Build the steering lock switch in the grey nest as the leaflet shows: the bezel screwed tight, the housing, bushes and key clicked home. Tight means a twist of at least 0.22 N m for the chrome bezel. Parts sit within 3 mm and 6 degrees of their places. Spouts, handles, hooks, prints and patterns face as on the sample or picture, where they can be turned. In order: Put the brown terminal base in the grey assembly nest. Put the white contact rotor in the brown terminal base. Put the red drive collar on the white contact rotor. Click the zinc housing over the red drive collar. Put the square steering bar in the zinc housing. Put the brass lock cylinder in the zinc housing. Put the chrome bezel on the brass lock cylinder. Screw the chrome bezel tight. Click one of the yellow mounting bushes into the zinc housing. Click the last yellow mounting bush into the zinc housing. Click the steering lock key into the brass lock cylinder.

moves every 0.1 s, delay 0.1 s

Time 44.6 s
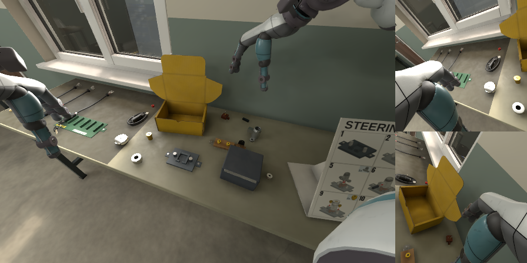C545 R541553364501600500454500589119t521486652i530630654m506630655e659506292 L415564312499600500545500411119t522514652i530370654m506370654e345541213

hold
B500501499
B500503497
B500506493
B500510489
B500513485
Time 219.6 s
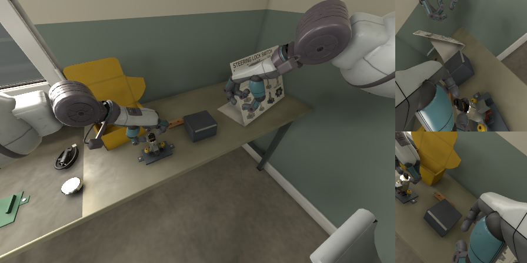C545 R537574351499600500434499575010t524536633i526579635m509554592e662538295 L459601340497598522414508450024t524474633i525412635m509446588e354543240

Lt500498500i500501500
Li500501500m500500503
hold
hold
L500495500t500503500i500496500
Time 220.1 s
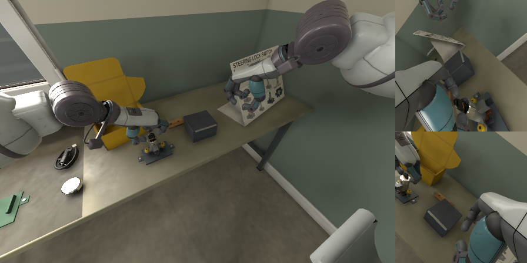C545 R537574351499600500434499575010t524536633i526579635m509554592e662538295 L459601340497598522414508450022t524472633i525412635m509446593e354543240

L500489500
L500482500
L499479498
L495474488e494486487
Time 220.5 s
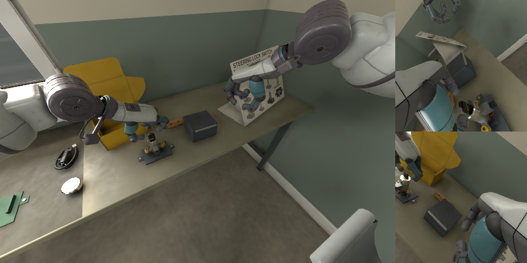C545 R537574351499600500434499575010t524536633i526579635m509554592e662538295 L458595340497598522414508450027t524475633i525409635m509446593e354540239

L489472476e489484475
L484473466e486486465
L481479460e484491457
L481482460e486493456
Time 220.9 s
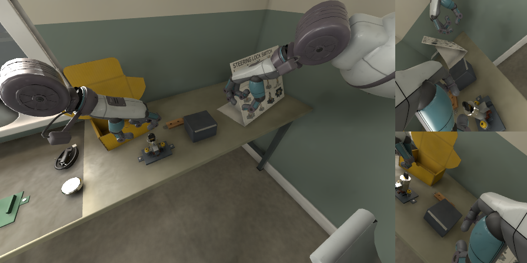C545 R537574351499600500434499575010t524536633i526579635m509554592e662538295 L453584328497597522414509449027t524475633i525408635m509446593e349535226

L483484464e488495459
L487488471e492497468
L491491480e494497476
L495495490e497496487
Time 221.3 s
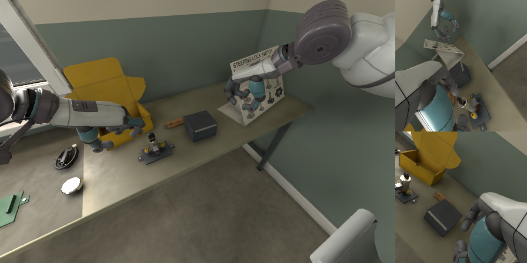C545 R537574351499600500434499575010t524536633i526579635m509554592e662538295 L447579315497597522414509449027t524475633i525408635m509446593e345533212

Le499500497
L500501500
hold
hold
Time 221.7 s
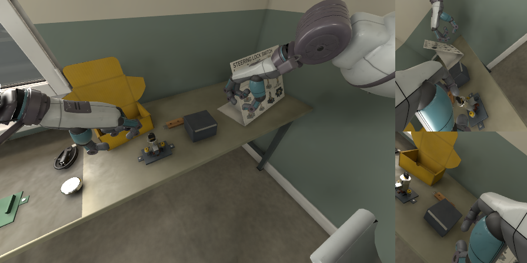C545 R537573351499600500434499575010t524536633i526579635m509554592e662538294 L447578314497598522414508450027t524475633i525408635m509446593e345533211

hold
hold
hold
hold
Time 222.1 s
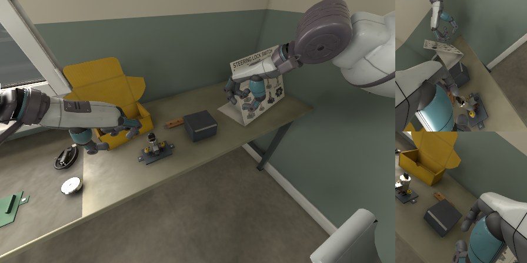C545 R537573351499600500434499575010t524536633i526579635m509554592e662538295 L447578314497598522414508450027t524475633i525408635m509446593e345533211

hold
hold
hold
hold
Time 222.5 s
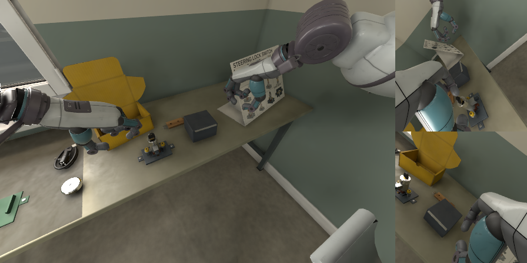C545 R537574351499600500434499575010t524536633i526579635m509554592e662538295 L447578314497598522414508449027t524475633i525408635m509446593e345533211

hold
hold
hold
hold
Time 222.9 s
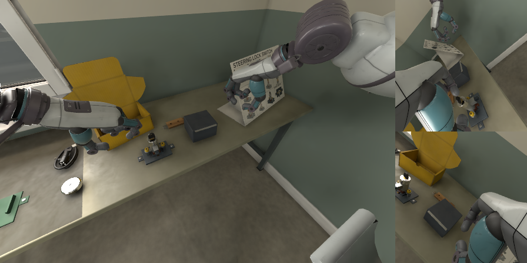C545 R537574351499600500434499575010t524536633i526579635m509554592e662538295 L447578314497598522414508449027t524475633i525408635m509446593e345533211

done
